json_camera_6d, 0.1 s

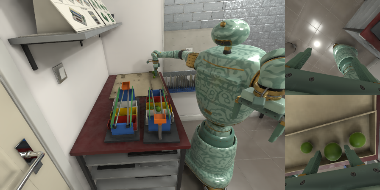R 148 -243 1514, 6 86 50, -2 -50 87, 62. L 372 105 457, 5 87 50, -43 -43 79, 110. Base. Camera 592, -6 -86 -50
{"right": {"position": [0.148, -0.243, 1.514], "rotation": [-0.998, 0.064, 0.016, -0.018, -0.500, 0.866], "gripper": 0.062}, "left": {"position": [0.372, 0.105, 0.457], "rotation": [-0.901, 0.257, -0.350, -0.431, -0.430, 0.793], "gripper": 0.110}, "base": [0.000, 0.000, 0.000]}

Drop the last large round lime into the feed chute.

{"right": {"position": [0.148, -0.237, 1.518], "rotation": [-0.998, 0.062, 0.015, -0.018, -0.501, 0.866], "gripper": 0.062}, "left": {"position": [0.372, 0.106, 0.456], "rotation": [-0.901, 0.258, -0.350, -0.431, -0.430, 0.793], "gripper": 0.110}, "base": [0.000, 0.000, 0.000]}
